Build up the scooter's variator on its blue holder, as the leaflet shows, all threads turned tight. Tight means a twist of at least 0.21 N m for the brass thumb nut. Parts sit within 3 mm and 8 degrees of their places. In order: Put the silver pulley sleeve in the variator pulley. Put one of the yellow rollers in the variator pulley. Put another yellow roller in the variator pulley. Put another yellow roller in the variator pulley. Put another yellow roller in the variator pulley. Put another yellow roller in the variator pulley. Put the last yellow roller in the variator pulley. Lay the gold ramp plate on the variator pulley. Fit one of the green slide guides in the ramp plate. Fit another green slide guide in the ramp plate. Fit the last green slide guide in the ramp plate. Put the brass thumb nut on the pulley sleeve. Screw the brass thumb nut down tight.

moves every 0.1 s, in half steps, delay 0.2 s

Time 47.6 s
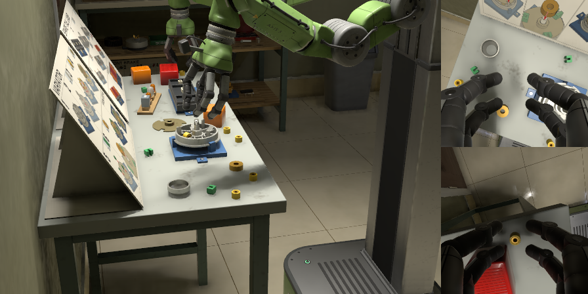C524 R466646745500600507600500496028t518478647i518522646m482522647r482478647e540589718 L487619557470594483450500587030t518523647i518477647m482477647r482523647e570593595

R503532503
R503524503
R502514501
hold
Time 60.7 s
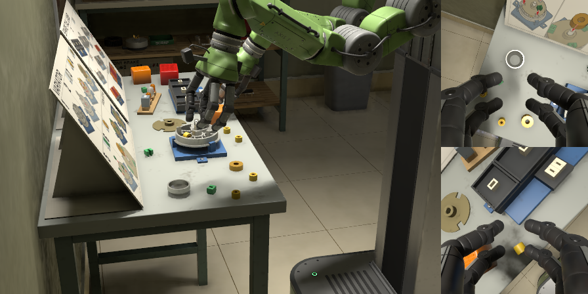C524 R499644652449586509559527576024t518480647i518520647m482520647r482479646e592604691 L489619540470594483451500587030t518523647i518477647m482477647r482523647e572593577

R505510504491580462500
R503512503496572466500
R503518503499552474500
R503520503501532485500
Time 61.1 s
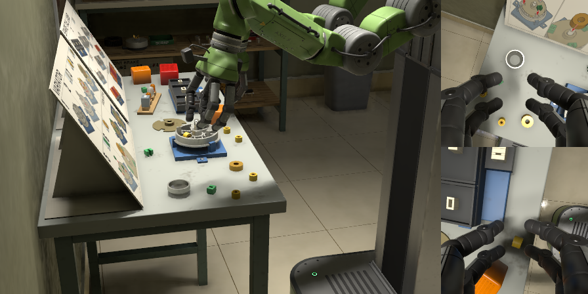C524 R500646653482597516595512530024t518480647i518520647m482520647r482479646e577601681 L489619540470594483451500587030t518523647i518477647m482477647r482523647e572593577

R503520503
R502514501t500504500i500496500m500497500r500503500
R504510501500500500500t500505500i500494500m500495500r500505500
R502502501t500505500i500494500m500495500
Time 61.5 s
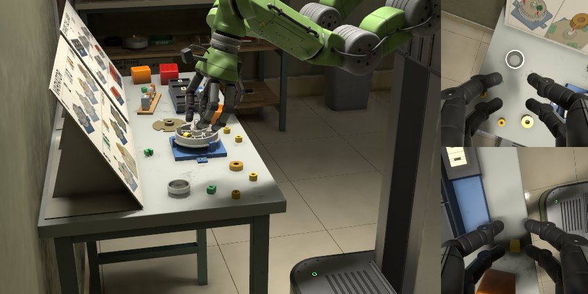C524 R501650653499598518600500503024t518480647i518520647m482520647r482479646e569600678 L489619540470594483451500587030t518523647i518477647m482477647r482523647e573593577

Rt500504500m500495500r500505500
Rt500503499i500495498m500496499r500504499
Rt500510496i500486494m500487495r500513495
Rt500502499i500496499m500497499r500503499
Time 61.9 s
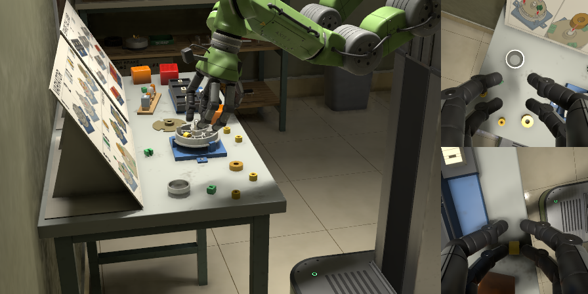C524 R501651653499598518600500503013t518486647i518514647m482515647r482484646e569600678 L489619540470594483451500587030t518523647i518477647m482477647r482523647e573593577

Rt500498501i500503502m500500501r500501501
R501496503i500507503m500500501
R501490503
R502484501m500498500
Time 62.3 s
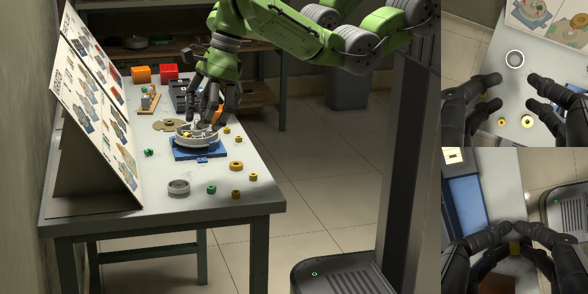C524 R501651653499598518600500503003t518490645i518508645m482514646r482486646e569600678 L489619540470594483451500587030t518523647i518477647m482477647r482523647e573593577

hold
hold
hold
R500496500m500497499r500502499
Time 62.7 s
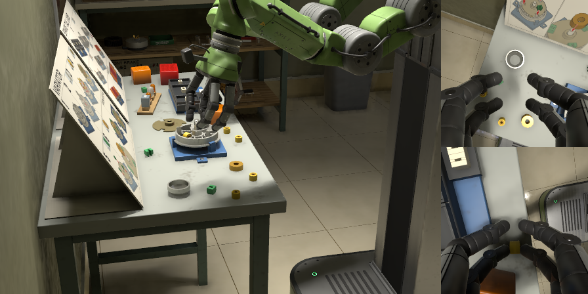C524 R501649653499598518600500503009t518487646i518513647m482514647r482486647e569599678 L489619540470594483451500587030t518523647i518477647m482477647r482523647e573593577

R498484495501498498500
R496468483r500503499
R485450460498496495500
R478438436498494493500m500497498
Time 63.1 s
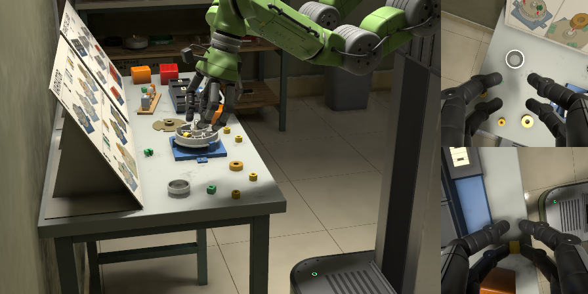C524 R501647652500598518600499504010t518487646i518513647m482514647r482486647e568599677 L489619540470594483451500587030t518523647i518477647m482477647r482523647e573593577

R468444411497492490500e430434443 Le498502499
R464458394498492489500
R459472384496490488500r500503499
R457484377495490490500m500497499
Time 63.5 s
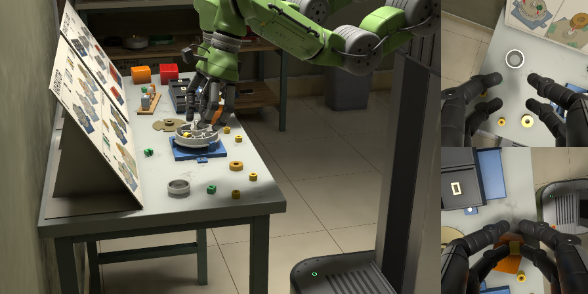C524 R495637638505598517599494508010t518487646i518513647m482513646r482486647e559589670 L489619540470594483451500587030t518523647i518477647m482477647r482523647e572593577

R457492377495492492500
R459500384495492492500r500504499
R466512404494492493500
R476522429494494498500
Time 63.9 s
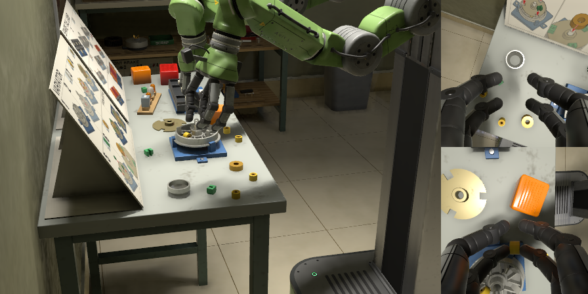C524 R486634612512598517598485515010t518487646i518513647m482513646r482486647e541579652 L489619540470594483451500587030t518523647i518477647m482477647r482523647e573593577

R488524459494498500500m500496499r500504498
R495520485
R500512500
Rm500496499
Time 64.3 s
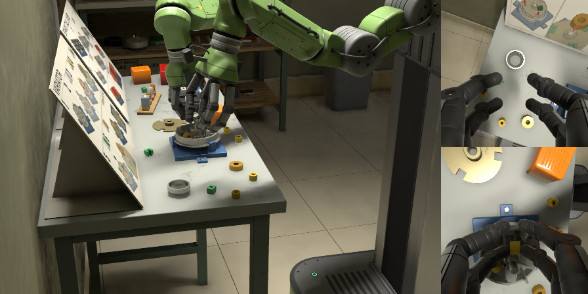C524 R482638599516598516597482518010t518487646i518513647m482514647r482487647e531570640 L489619540470594484451500587030t518523647i518477647m482477647r482523647e573593577

R501500503
hold
hold
Rm500495499
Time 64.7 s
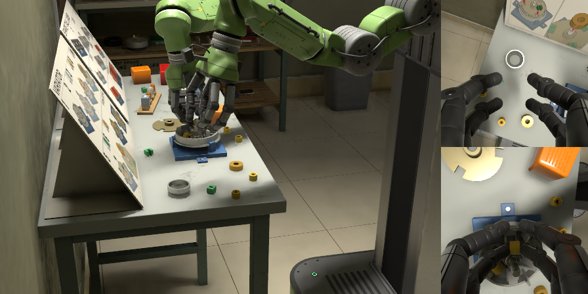C524 R482639599515598514597483518010t518487646i518513647m482514647r482487646e531571640 L489619540470594483451500587030t518523647i518477647m482477647r482523647e573593577

hold
R503500503
R502504505499498502500r500504499
R500508504
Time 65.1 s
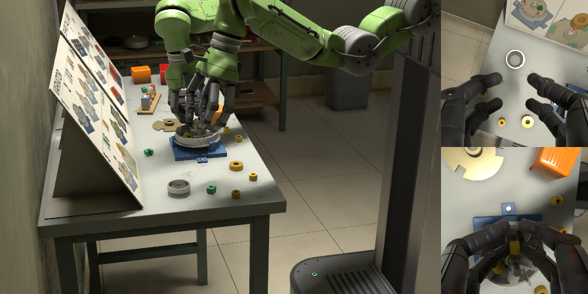C524 R481639599515598514597483518010t518487646i518513647m482513647r482487646e531571640 L489619540470594484451500587030t518523647i518477647m482477647r482523647e573593577

R497510503
R497508501
R499504502m500496498
R503504503498498510500
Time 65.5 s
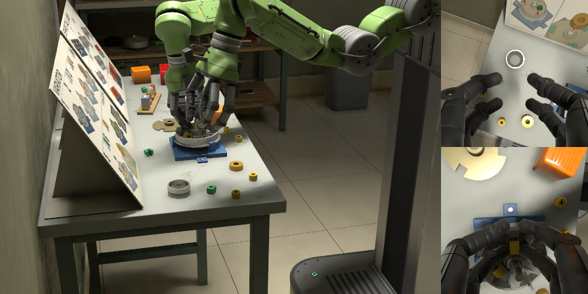C524 R481641599514598514597483519010t518487646i518513647m482513647r482486647e531571640 L489619540470594484451500587030t518523647i518477647m482477647r482523647e573593577

R509502505495498524500r500505499
R513502505495500524500
R510500506497502514500m500494498
R503498503r500504498
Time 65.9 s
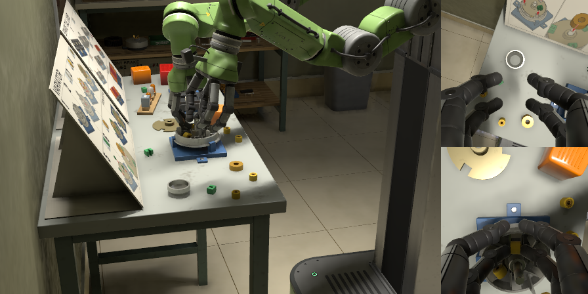C524 R481642599504599512598493520010t518487646i518513647m482514647r482487647e535577642 L489619540470594484451500587030t518523647i518477647m482477647r482523647e573593577

hold
Rr500505498
hold
Rt500496500i500504500m500499498r500500498
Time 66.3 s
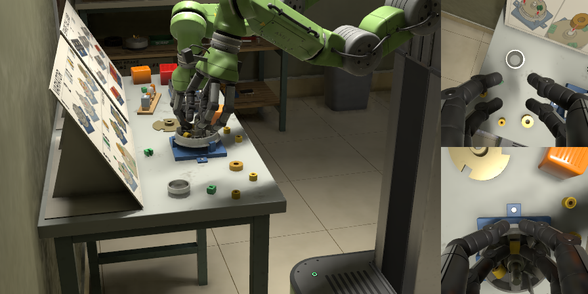C524 R481642599501599512598497519010t518487646i518513647m482513647r482487647e538581644 L489619540470594484451500587030t518523647i518477647m482477647r482523647e573593577

Rm500500498
Rm500501498r500499498
Rm500501499r500499499
Rm500502500r500499500
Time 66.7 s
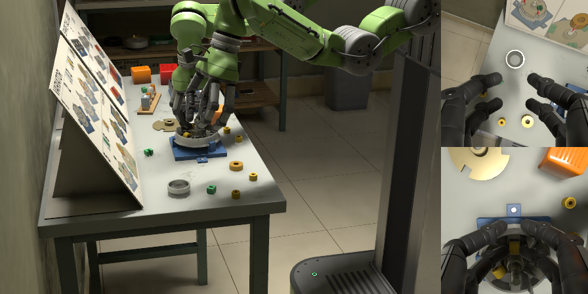C524 R482642599501599512598497519016t518484646i518516647m482514645r482486645e538581644 L489619540470594484451500587030t518523647i518477647m482477647r482523647e573593577

Rm500502501r500498501
Rm500502501r500498502
Rm500502501
Rm500502501
